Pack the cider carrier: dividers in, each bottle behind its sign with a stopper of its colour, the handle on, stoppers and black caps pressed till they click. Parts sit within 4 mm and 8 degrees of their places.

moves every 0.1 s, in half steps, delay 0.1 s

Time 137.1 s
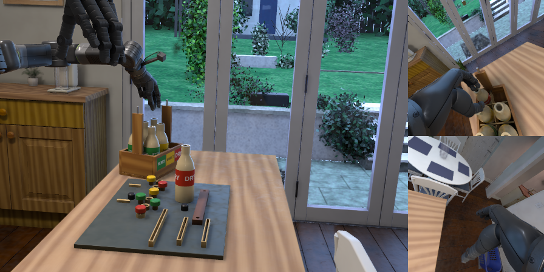C514 R455512417500600500585500447096t515488623i521606624m504606625r487607622l472604602e369499404 L455568646522598498486502401035t515478624i524429625m506428625r490459564l479462558e366525649

L529500405504536505500l500499501
L529504405503538507500r500500501
L532502405503538507500
L534502406504538505500e551478470
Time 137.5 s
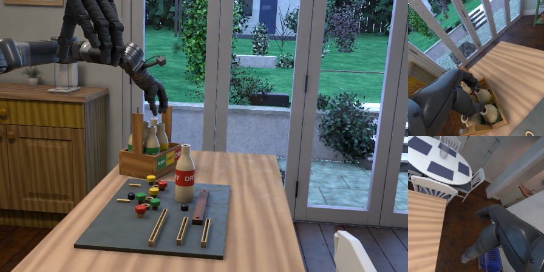C514 R456512417500600500585500447096t515488623i521606624m504606625r487607622l472604602e369499404 L461569626517598497463503407035t515478624i524429625m506428625r490459566l479461559e375521645

L533502408504536505500
L535500407504536505500
L535502407504538505500
L534502409504538505500
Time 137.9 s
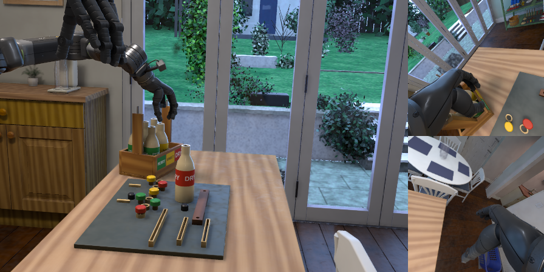C514 R456512417500600500585500447096t515488623i521606624m504606625r487607622l472604602e369499404 L470571603511599496436504423035t515478624i524429625m506428625r490459566l479461559e386517638

L534500409504538505500e546482458
L537502408504538505500
L538502406504538505500
L537504408504538505500
